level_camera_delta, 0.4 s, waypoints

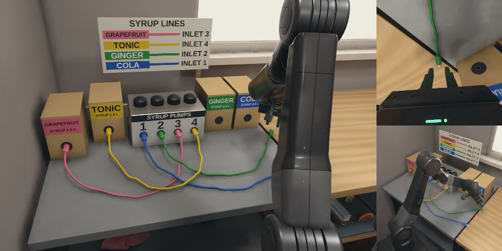R 347 516 926, 19 89 42, -91 0 41, 28. Camera 575, 2 51 86, 100 -5 0

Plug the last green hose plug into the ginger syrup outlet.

R502542502500500500500
